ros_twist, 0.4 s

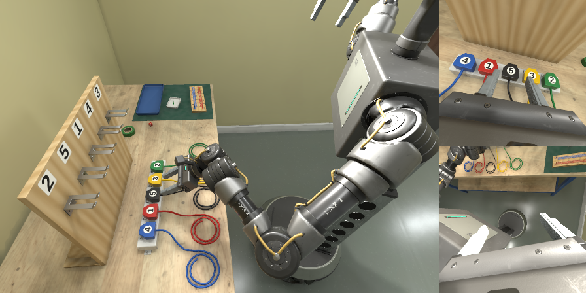R 253 -184 516, 26 35 -90, 63 -77 -12, 110. L 645 366 111, 76 31 -57, 38 -92 0, 55. Camera 365 715 739, 18 -66 -72, -95 -30 3

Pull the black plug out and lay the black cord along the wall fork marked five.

right_twist: {linear: {x: 0.000, y: 0.000, z: 0.000}, angular: {x: 0.00, y: 0.00, z: 0.00}}
right_gripper: {position: 0.110}
left_twist: {linear: {x: 0.043, y: 0.017, z: -0.095}, angular: {x: 0.00, y: 0.00, z: -0.02}}
left_gripper: {position: 0.055}
